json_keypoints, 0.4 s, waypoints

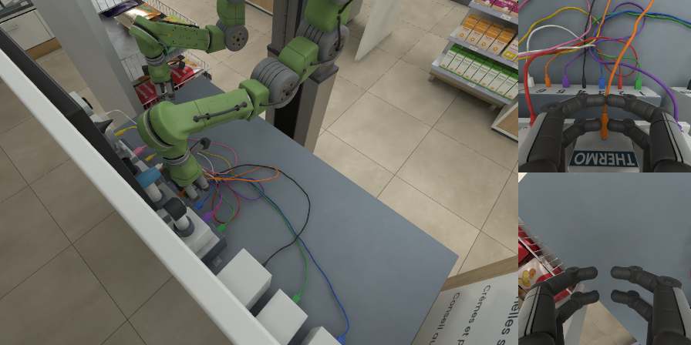R 349 -242 72, 0 0 -100, 50 86 0, 15, tips 19 -16 130, 18 16 130, -18 16 131, -18 -16 131. L 532 201 164, 0 0 -100, -9 100 0, 0, tips 19 8 130, 18 -6 130, -18 -10 129, -18 11 129. Base. Camera 633 580 821, -35 -38 -85, -74 67 1
{"right": {"points": [349.2, -241.7, 191.6, 340.3, -257.3, 71.7, 358.2, -226.7, 71.6], "thumb": [18.6, -15.9, 130.4], "index": [18.4, 15.5, 130.3], "middle": [-18.4, 15.8, 130.8], "ring": [-18.4, -15.5, 130.8]}, "left": {"points": [532.0, 201.5, 284.1, 531.2, 211.1, 164.1, 533.0, 191.2, 164.2], "thumb": [18.7, 7.7, 130.2], "index": [18.4, -5.8, 130.3], "middle": [-18.4, -10.3, 129.0], "ring": [-18.4, 10.5, 129.0]}, "base": [0.0, 0.0, 0.000]}

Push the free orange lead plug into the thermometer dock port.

{"right": {"points": [348.8, -241.7, 191.7, 339.9, -257.2, 71.8, 357.7, -226.7, 71.7], "thumb": [18.6, -15.8, 130.4], "index": [18.4, 15.4, 130.4], "middle": [-18.4, 16.0, 131.0], "ring": [-18.4, -16.1, 130.7]}, "left": {"points": [542.3, 202.5, 286.3, 541.7, 212.2, 166.3, 543.4, 192.3, 166.3], "thumb": [18.6, -11.0, 115.2], "index": [18.4, 22.0, 106.3], "middle": [-18.4, 15.9, 108.6], "ring": [-18.4, -15.8, 108.6]}}
